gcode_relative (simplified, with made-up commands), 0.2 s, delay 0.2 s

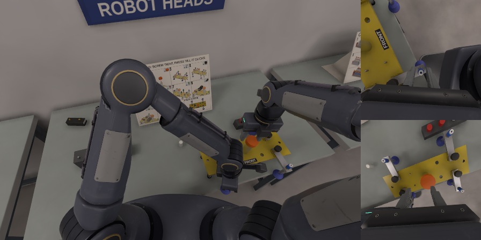R 359 -250 1066, 0 0 -100, 1 -100 0, 50. L 226 -184 962, -6 -25 -97, -98 22 0, 28. Base. Head 1 54. Camera 46 0 1595, 59 2 -81, 3 -100 0

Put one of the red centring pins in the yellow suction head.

T1 G91 G1 X9.0 Y-3.0 Z3.4 A0.1 B0.1 C0.5 S50.1
T2 G91 G1 X-0.3 Y0.7 Z12.3
